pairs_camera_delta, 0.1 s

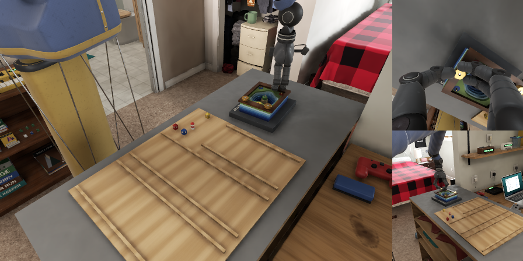R 320 -178 991, 4 77 63, -17 63 -76, 8, tips 0 -16 158, 15 8 160, -15 22 160. Camera 1438, -4 -78 -63

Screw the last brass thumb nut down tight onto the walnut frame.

position x=-2 y=+1 z=+1 rotation rx=+1.1 ry=+21.7 rz=+17.7 grip=-8 thumb thumb_x=+0 thumb_y=+6 thumb_z=-3 index index_x=+0 index_y=-5 index_z=-3 middle middle_x=+0 middle_y=-10 middle_z=-4
